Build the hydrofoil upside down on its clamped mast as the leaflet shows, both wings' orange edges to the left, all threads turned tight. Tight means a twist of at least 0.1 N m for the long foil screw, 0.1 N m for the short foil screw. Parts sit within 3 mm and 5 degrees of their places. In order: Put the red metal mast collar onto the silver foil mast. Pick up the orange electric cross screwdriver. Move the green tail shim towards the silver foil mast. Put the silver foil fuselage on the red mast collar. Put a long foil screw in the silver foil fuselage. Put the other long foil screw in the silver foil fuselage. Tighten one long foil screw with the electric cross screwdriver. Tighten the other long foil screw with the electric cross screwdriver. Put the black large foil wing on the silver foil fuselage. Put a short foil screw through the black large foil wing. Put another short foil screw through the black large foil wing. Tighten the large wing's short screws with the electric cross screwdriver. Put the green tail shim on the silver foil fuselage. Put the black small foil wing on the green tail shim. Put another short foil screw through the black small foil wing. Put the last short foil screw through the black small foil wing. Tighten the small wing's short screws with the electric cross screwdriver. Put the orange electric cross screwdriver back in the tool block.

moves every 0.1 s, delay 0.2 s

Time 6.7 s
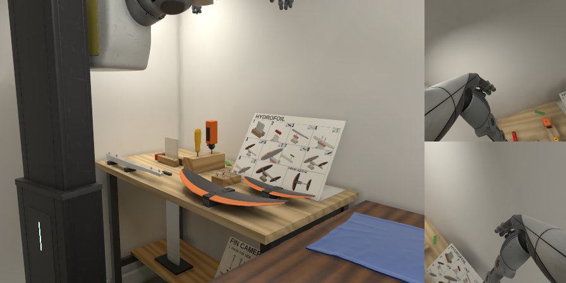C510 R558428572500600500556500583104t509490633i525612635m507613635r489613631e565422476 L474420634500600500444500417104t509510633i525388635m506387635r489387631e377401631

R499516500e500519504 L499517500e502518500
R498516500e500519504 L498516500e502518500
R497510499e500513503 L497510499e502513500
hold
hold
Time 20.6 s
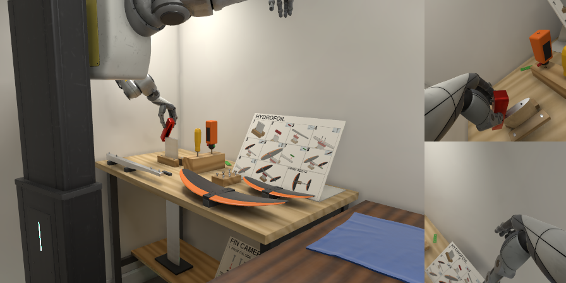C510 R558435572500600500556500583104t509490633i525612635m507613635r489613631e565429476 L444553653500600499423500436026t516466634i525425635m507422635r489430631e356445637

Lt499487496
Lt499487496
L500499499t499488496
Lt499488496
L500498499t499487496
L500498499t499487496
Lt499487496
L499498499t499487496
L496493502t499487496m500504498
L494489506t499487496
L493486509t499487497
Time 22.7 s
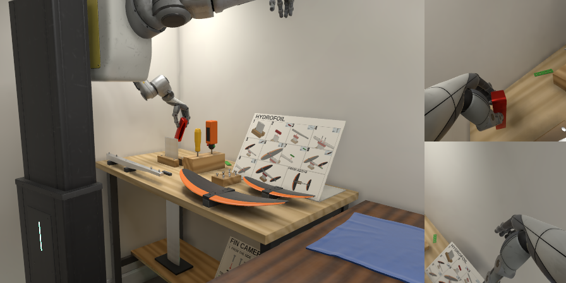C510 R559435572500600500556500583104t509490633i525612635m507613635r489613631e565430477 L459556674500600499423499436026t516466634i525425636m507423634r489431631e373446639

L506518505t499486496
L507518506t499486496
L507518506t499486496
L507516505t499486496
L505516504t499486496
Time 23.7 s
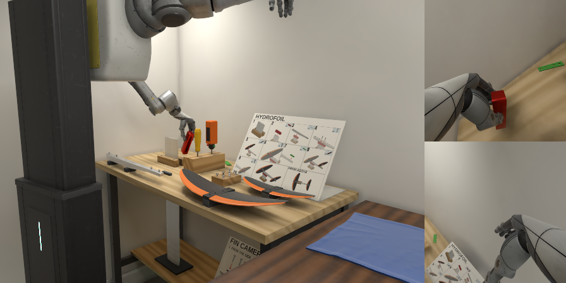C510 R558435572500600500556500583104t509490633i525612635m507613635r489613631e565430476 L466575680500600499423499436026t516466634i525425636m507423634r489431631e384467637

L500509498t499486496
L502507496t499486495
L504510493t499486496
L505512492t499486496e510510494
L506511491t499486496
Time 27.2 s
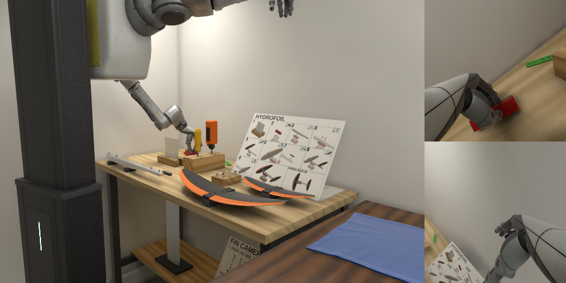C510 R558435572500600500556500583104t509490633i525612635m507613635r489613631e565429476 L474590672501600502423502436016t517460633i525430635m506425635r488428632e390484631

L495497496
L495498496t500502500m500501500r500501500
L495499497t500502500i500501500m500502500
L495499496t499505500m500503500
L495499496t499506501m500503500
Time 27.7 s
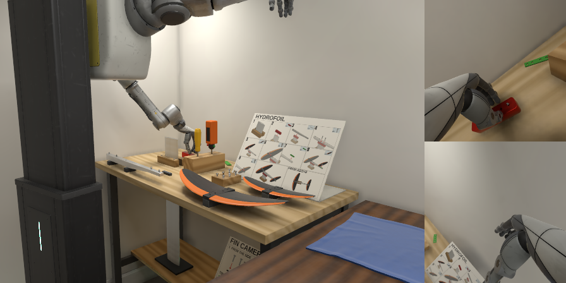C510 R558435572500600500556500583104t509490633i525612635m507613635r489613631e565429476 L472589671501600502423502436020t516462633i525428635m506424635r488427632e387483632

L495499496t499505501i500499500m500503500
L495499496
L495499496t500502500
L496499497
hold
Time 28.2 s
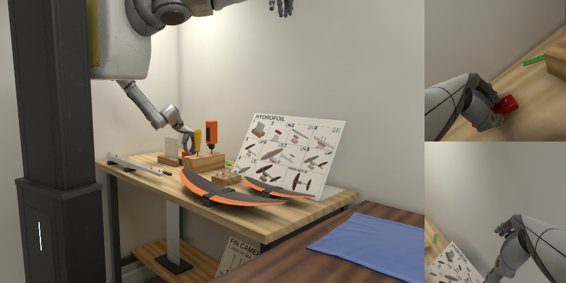C510 R558435572500600500556500583104t509490633i525612635m507613635r489613631e565429476 L470589669501600502423502436024t515469634i525428635m506428635r488428632e385483632

hold
hold
L499496500t500503500i500498500m500498500r500498500
L499493501500501500500t499506500i500494500m500494500r500494500
L499493503500502500500t499509500i500491500m500491500r500491500
L500496504499503500500t499509500i500491500m500490500r500491500
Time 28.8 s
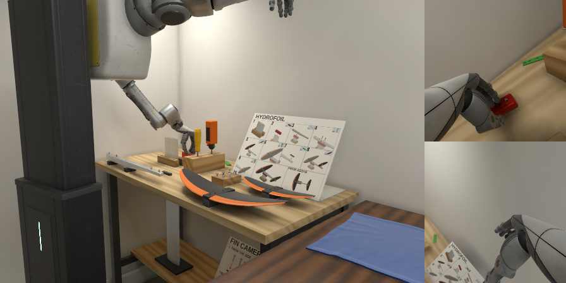C510 R558435572500600500556500583104t509490633i525612635m507613635r489613631e565429476 L470588669501600502423502436031t515473634i525426635m506426635r488425632e384482633

L500498506499504500500
L500498507499504500500
L500499506500504500500
L500499506500504500500
L499500505499504500500
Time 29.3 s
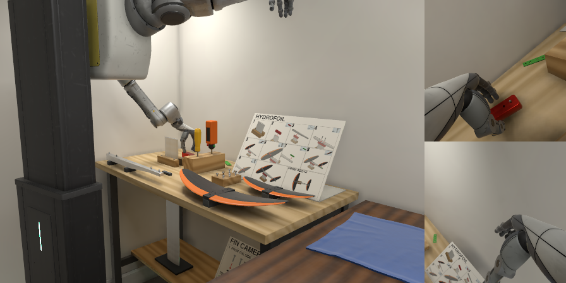C510 R558435572500600500556500583104t509490633i525612635m507613635r489613631e565429476 L470587672500600500419501441049t513482634i525417635m506416635r488416632e385480633

L499500506499504500500
L499504504
L499507502
L499506500500500500500
hold
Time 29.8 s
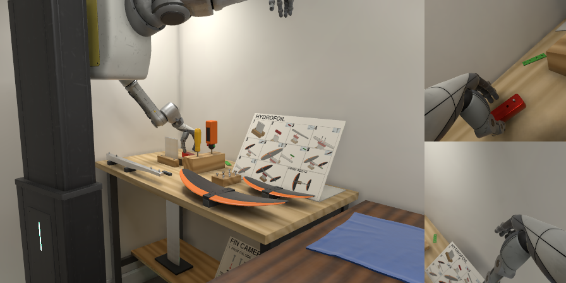C510 R558435572500600500556500583104t509490633i525612635m507613635r489613631e565429476 L470588675500600499416500446049t513482634i525417635m506416635r488416632e387481633

hold
hold
L499505499
L499511499
L499514498500501500500
L499512498
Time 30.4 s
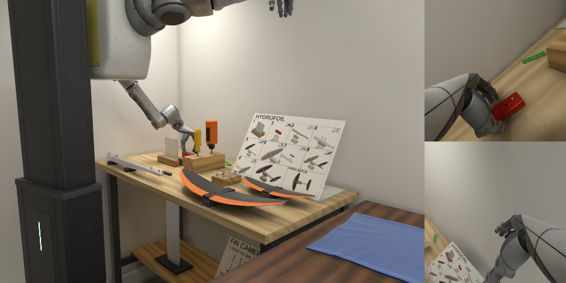C510 R558435572500600500556500583104t509490633i525612635m507613635r489613631e565429476 L471592675500600499416500446049t513482634i525417635m506416635r488416632e389485631

L499507498
hold
hold
hold
Lt501496500i500503500m500504500r500504500
Lt501494500i500504500m500505500r500505500
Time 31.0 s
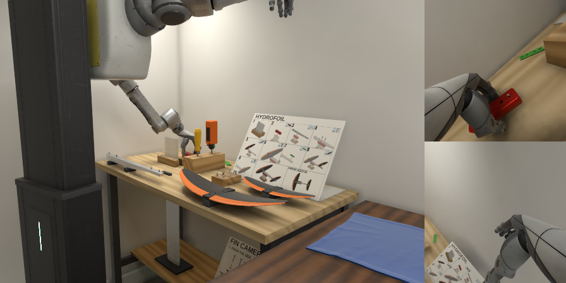C510 R558435572500600500556500583104t509490633i525612635m507613635r489613631e565429476 L471595674500600499416500446049t513482634i525417635m506416635r488416632e390488629

Li500505500m500505500r500506500
Lt501496500i500504500m500505500r500506500
Lt501496500i500504500m500505500r500506500
Li500504500m500505500r500506500
Lt501496500i500504500m500505500r500506500
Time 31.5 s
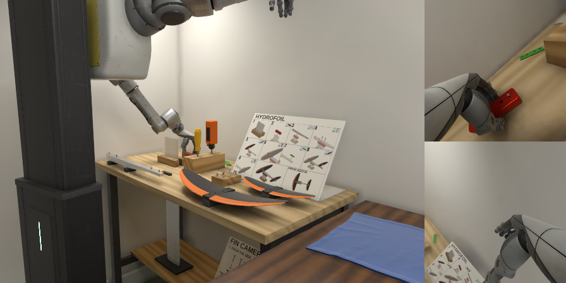C510 R558435572500600500556500583104t509490633i525612635m507613635r489613631e565429476 L471595674500600499416500446035t514475634i525423635m506424635r488425632e390488629

Lt501496500i500504500m500505500r500506500
Lt501496500i500504500m500505500r500501499
Lt500501500i500504500m501500500
Lt500495499i500501500m500501499r500502499
Lt501486496i499505498m500504498r500501500
Lt502478494i499509497m500506498r500502500
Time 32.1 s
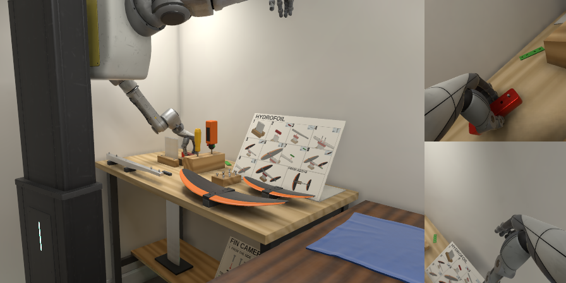C510 R558435572500600500556500583104t509490633i525612635m507613635r489613631e565429476 L471595674500600499416500446028t515473634i525428636m507429636r488430631e390488629

Lt502478494i499510497m500507498r500503499
Lt502479494i499511497
Lt502479494
Lt502479494
Lt502479494
Lt502479494
L499493499t502479494
L498484499t502479494
L496471497t502479494
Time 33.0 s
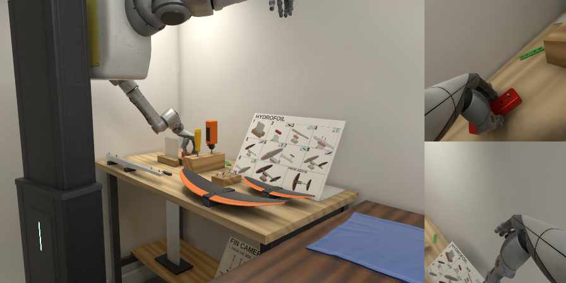C510 R558435572500600500556500583104t509490633i525612635m507613635r489613631e565429476 L471595674500600499416500446025t515470634i525429635m507429635r488430631e389488629

L492460494t502479494
L488453490t502479494
L484449487t502479494e482449515
L482447485t501479494e481446512
L482446485t501480494e484446509
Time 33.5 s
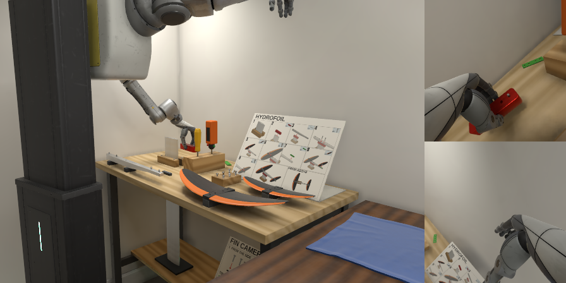C510 R558435572500600500556500583104t509490633i525612635m507613635r489613631e565429476 L468578672500600500416500446025t515470634i525429635m507429636r488430631e380469637

L478451484499499501500t501480494e480451505
L472458483499497501500t501479494e475458502
L464470482499495500500t501479494e469469499
L458486483499493500500t501480494e466485497
L461496484498493501500t501480494
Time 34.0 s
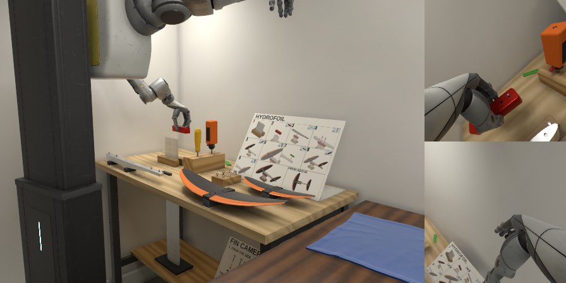C510 R558435572500600500556500583104t509490633i525612635m507613635r489613631e565429476 L458556665500600500417500444025t515470634i525429635m507429636r488430631e369450639

L470499486498494501500t501479494
L481500490499496500500t501479494
L492499495t501480494
Lt501480494
Lt501479494
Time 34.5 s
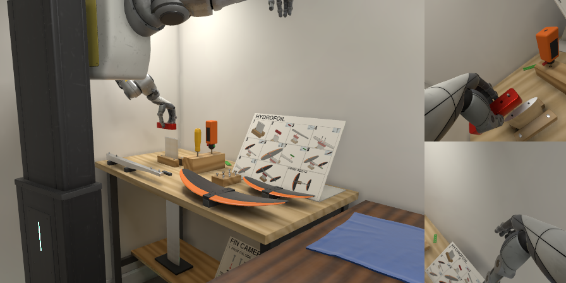C510 R558435572500600500556500583104t509490633i525612635m507613635r489613631e565429476 L442553658501600499424500435025t515470634i525429635m507429635r488430631e353446637

L499499499500500501500t501479494
Lt501480494
Lt501480494
Lt501480494
Lt501480494
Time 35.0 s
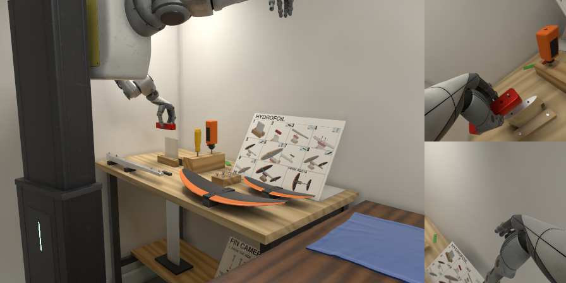C510 R558435572500600500556500583104t509490633i525612635m507613635r489613631e565429476 L442553657500600499424499435025t515470634i525429635m507429635r488430631e354446637

L503501495t501480494
L508505488t501480494
L514511481501501500500t501480494
L517515476t501480494
L515517479t501480494e522518503
L510518486t501480494r501504499e516517501
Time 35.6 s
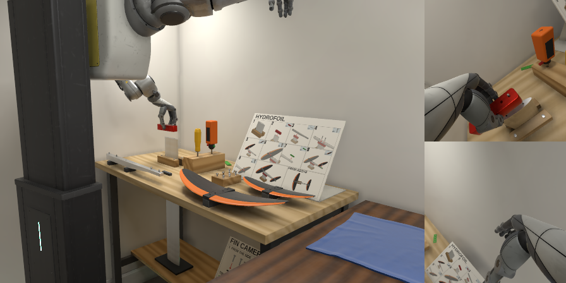C510 R558435572500600500556500583104t509490633i525612635m507613635r489613631e565429476 L446556652500600499423499436025t515470634i525429635m507429635r488430631e358451638

L504513494501500500500t501480494
L500506497t501480494
Lt501480494
Lt501480494i499510497
Lt501480494
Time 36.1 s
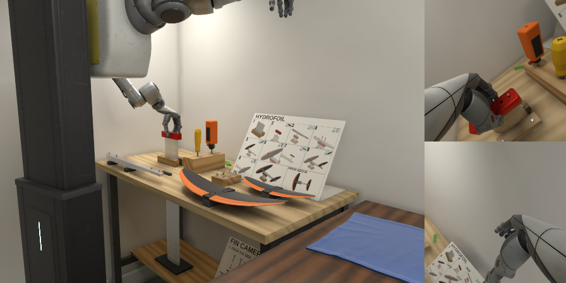C510 R558435572500600500556500583104t509490633i525612635m507613635r489613631e565429476 L450563648500600500423500436025t515470634i525429635m507429635r489430631e362456638

Lt501480494
Lt501480494
L499499499499500500500t501480494
L498500500t501480494
L498502500499500499500t501480494
L498504500t501480494
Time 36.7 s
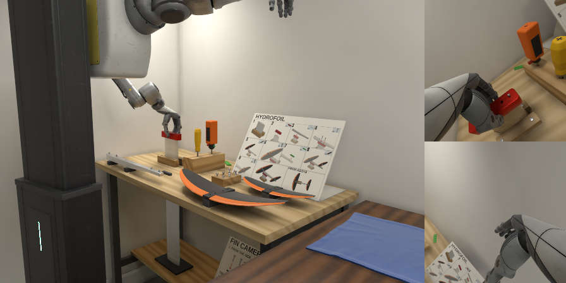C510 R558435572500600500556500583104t509490633i525612635m507613635r489613631e565429476 L450563648500600499423499436025t515470634i525429635m507429635r489430631e362456638

L499505500t501480494
L499505499t501480494
L499505499t501480494
L499504498t501480494
L499504498t501480494
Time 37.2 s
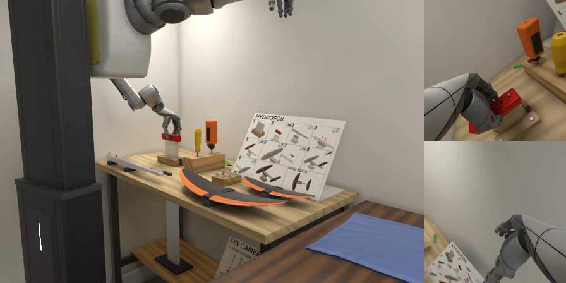C510 R558435572500600500556500583104t509490633i525612635m507613635r489613631e565429476 L450566648500600499423500436025t515470634i525429635m507429635r489430631e361459638

L499505499t501480494
L499504499t501480494
Lt501480494
Lt501480494
Lt501480494
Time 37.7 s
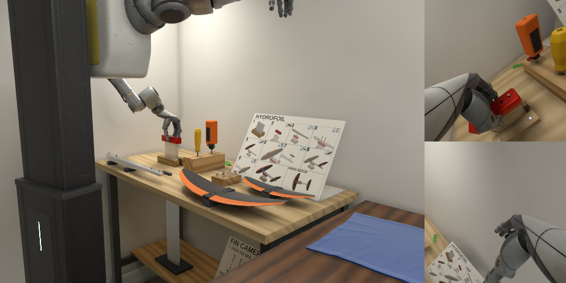C510 R558435572500600500556500583104t509490633i525612635m507613635r489613631e565429476 L450568648501600499423500436025t515470634i525429635m507429635r489430631e362461637

Lt501480494
L499499500t501480494
Lt501480494
Lt501480494
L499499499t501480494
Lt501480494
Lt501480494
Lt501480494
Lt501480494r499505498
L499498499t501480494
Lt501480494
Lt501480494r500504499
Lt501480494
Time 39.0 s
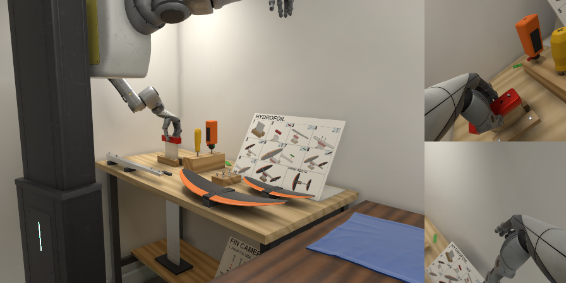C510 R558435572500600500556500583104t509490633i525612635m507613635r489613631e565429476 L450568648501600499423500436025t515470634i525429635m506429635r488430631e362461638

L499499499t501483495i500508498m499506498r500503499
Lt500494498i500503499m500502499r500501499
Lt500501500i499500500m501500500r500500499
Li499499500m500499500r500499500
Li500499500m500499500
Lt500501500i500499500m500499500r500499500
Lt500502500i500498500m500497500r500497500
Lt499506500i500494500m500493500r500492500
Lt499508500i500490500m500491500r500490500
Lt499507500i500491500m500492500r500491500
Li500496500
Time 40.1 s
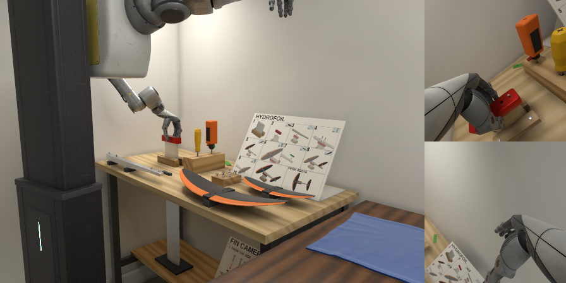C510 R558435572500600500556500583104t509490633i525612635m507613635r489613631e565429476 L450568648501600499423500436037t514476634i525423635m507423636r488423631e362461637

hold
Lt500501500
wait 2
L499492500
L497483501
L493475506
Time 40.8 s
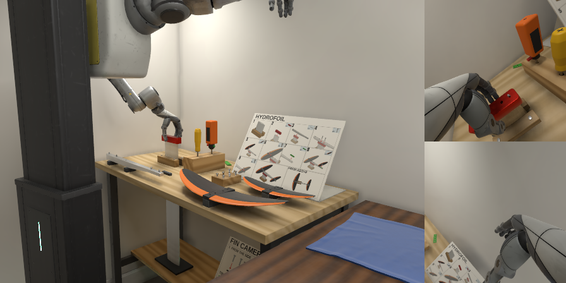C510 R558435572500600500556500583104t509490633i525612635m507613635r489613631e565429476 L450567648501600499423500436049t513482634i525417635m507416636r488416631e361460638

L489472510
L488476512
L490483512
L494491507
L497496502
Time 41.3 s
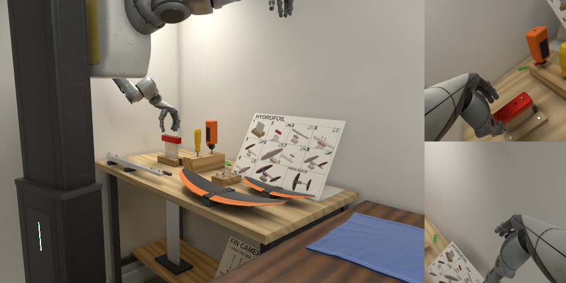C510 R558435572500600500556500583104t509490633i525612635m507613635r489613631e565429476 L445556653501600499423500436049t513482634i525417635m507416636r488416631e356450637

hold
hold
hold
L508493495t500503500i500497500m500497500r501497500e513493503
L519487490500499500500t499506500i500494500m500494500r501493500
L532480484t499507500i500492501m500493500r500492500
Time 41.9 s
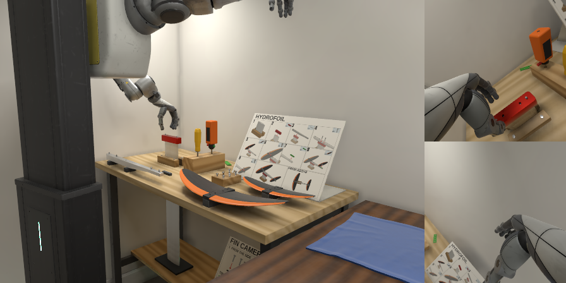C510 R558435572500600500556500583104t509490633i525612635m507613635r489613631e565429476 L445555654501600499423500436049t513482634i525417635m507416636r488416631e356448638

L540475480500499501500i500495500
L546471477500499500500e544480502
L548470476501498500500
L549469476501498500500
L548469476e550479494
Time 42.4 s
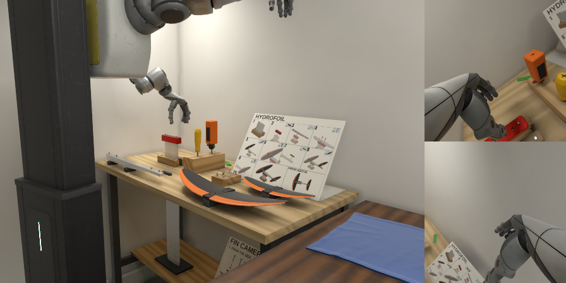C510 R558435572500600500556500583104t509490633i525612635m507613635r489613631e565429476 L461545646500600498424499435064t512489634i525409635m507409636r488408631e370442639

L545471478500499500500
L540474480
L530480484500499500500
L520485489501499500500
L509492494
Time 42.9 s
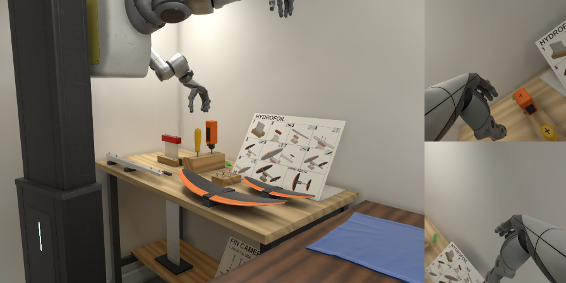C510 R559435572500600500556500583104t509490633i525612635m507613635r489613631e565429476 L487530634500600499426499433064t512489634i525409635m507409636r488408631e395431636

hold
L498499500
Le505498498
hold
hold
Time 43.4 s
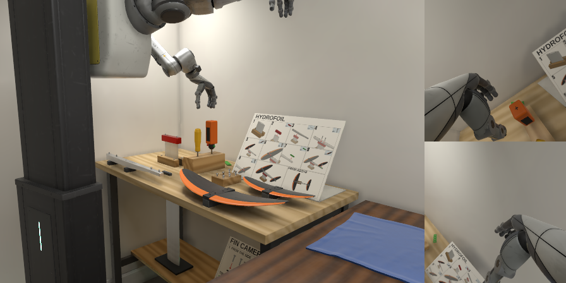C510 R558435572500600500556500583104t509490633i525612635m507613635r489613631e565429476 L491527632500600500426500432064t512489634i525409635m507409636r488408631e398429635

L505508494
L512519490
L516532487
L515538487
L509538490e518533496
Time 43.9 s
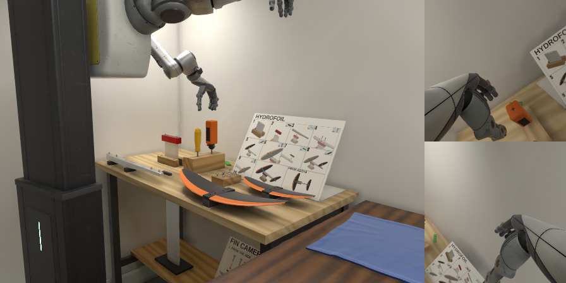C510 R558435572500600500556500583104t509490633i525612635m507613635r489613631e565429476 L495532630500600499426500432064t512489634i525409635m507409636r488408631e404435634

L503532495
L499528498
L498526499
L498523500
L499520500
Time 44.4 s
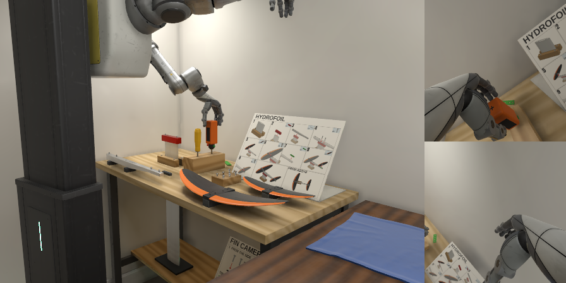C510 R558435572500600500556500583104t509490633i525612635m507613635r489613631e565428476 L498550627500600499426499432064t512489634i525409635m507409636r488408631e409450632

L499512499
hold
L498499500
hold
hold
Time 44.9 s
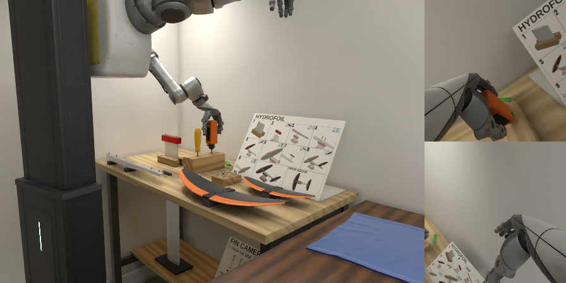C510 R559435572500600500556500583104t509490633i525612635m507613635r489613631e565428476 L499557627500600500426500432064t512489634i525409635m507409636r488408631e409455632

hold
hold
L498499501
hold
hold
hold
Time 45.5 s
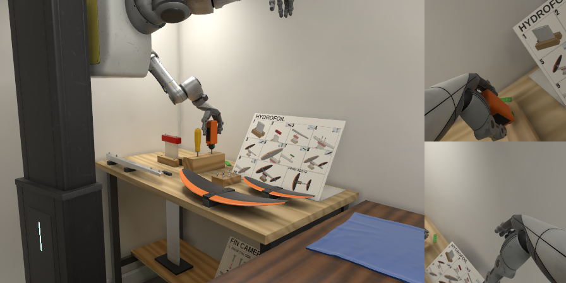C510 R559435572500600500556500583104t509490633i525612635m507613635r489613631e565428476 L498557627500600500426500432064t512489634i525409635m507409636r488408631e409455632

Lt501496500i500504500m500504500r500504500
Lt501494500i500505500m500505500r500505500
Li500505500m500505500r500505500
Lt501496500i500505500m500506500r500505500
Lt501496500i500505500m500506500r500505500
Li500505500m500506500r500505500
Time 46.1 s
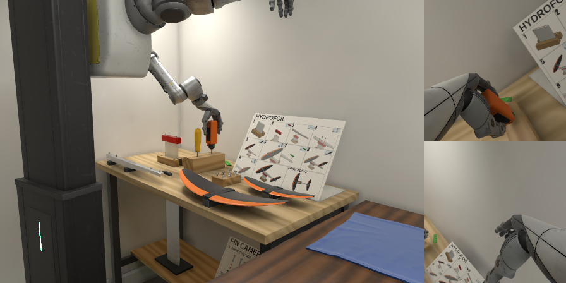C510 R558435572500600500556500583104t509490633i525612635m507613635r489613631e565428476 L498557627500600500426500432054t513484634i525414635m507414636r488413631e409455632

Lt501496500i500505500m500506500r500505500
Lt501496500i500505500m500506500r500505500
Lt501496500i500505500m500506499r500505500
Lt500501500i500504500m500501499r500504500
Li500505500r500504500
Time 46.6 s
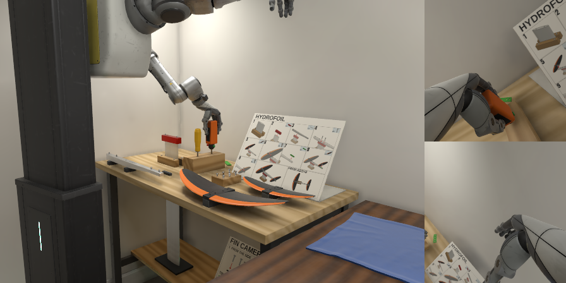C510 R559435572500600500556500583104t509490633i525612635m507613635r489613631e565428476 L498557627500600500426500432040t514479634i525423635m507423636r488422631e409455632

Lt501486498i500505499m500505499r500506500
Lt503471493i499512497m500509498
Lt504461487i498518494m499512496
Lt504464488r500505499
Lt504463488i498521494m499515496
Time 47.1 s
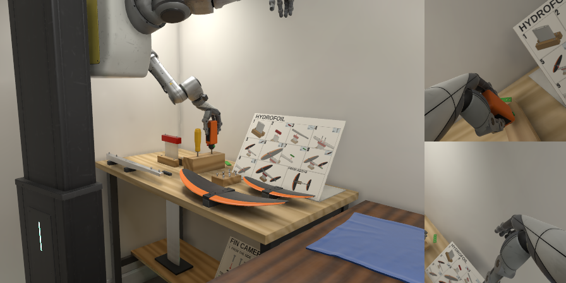C510 R558435572500600500556500583104t509490633i525612635m507613635r489613631e565428476 L498557627500600500426500432036t514476634i525425635m507424636r488428631e409455632

Lt504464488
Lt504463487
Lt504463487m500514495r501504499
Lt504463487
Rr500491501 Lt503463487
Rr499460495 Lt503463487
Ri501500500r500435467 Lt503463487
Rr500447446 Lt503463487
